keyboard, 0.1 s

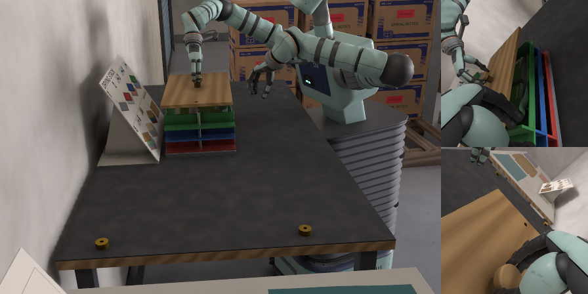R -91 416 1577, 0 100 0, -2 0 -100, 28, tips 13 18 105, 17 59 105, 4 59 104. L 105 422 1406, -18 98 -1, 61 10 -78, 28, tips 13 -19 104, 18 -59 105, 3 -59 105. Base. Camera 1444, -1 39 92, 100 3 0

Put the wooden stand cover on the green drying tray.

R> s1 x15 thumb -2 -1 0
